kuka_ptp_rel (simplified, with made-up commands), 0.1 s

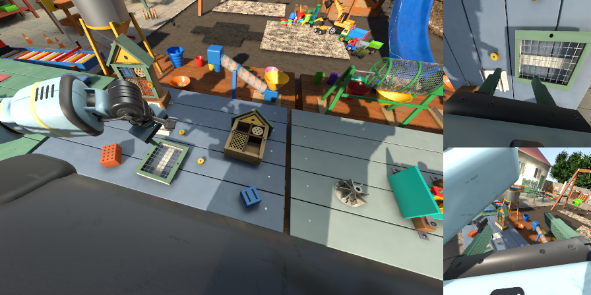R joints 105 37 -18 141 -108 77 18, 374 -92 553, 60 80 -7, 74 -52 42, 110. L joints 98 68 -81 125 -115 81 -47, 457 319 102, 26 4 -96, -93 26 -24, 65. Torso joints 399. Base. Head 15 56. Camera 185 19 531, 54 15 -83, 26 -97 0

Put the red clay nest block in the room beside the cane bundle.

L: PTP_REL {A1 -0.64, A2 4.38, A3 -0.11, A4 1.02, A5 -0.10, A6 -1.42, A7 -7.66}
L: GRIP(66.2)
